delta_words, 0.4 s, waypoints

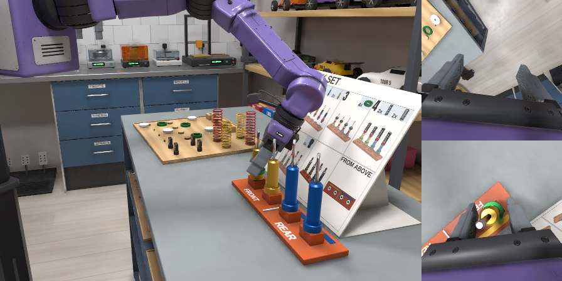R 105 332 826, -49 87 11, 21 0 98, 52. L -464 67 1484, 0 100 0, -88 0 48, 94. Base. Camera 1220, 0 31 95, 100 0 0

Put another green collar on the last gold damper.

R left 3 up 120 away 7 ccw 1 L right 0 B500500500
